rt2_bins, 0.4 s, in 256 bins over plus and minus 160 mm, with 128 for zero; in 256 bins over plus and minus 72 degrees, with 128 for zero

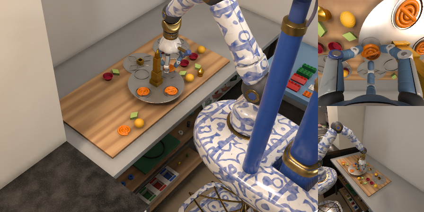R 497 -37 86, 0 0 -100, 42 91 0, 45, tips 0 -30 146, 27 15 146, -26 15 146. Base. Camera -419 944 1188, 50 -51 -71, -69 -72 4

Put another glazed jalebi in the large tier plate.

0 128 128 122 128 128 128 201 128 128 128 128 128 128 128 128 128 128 128 128
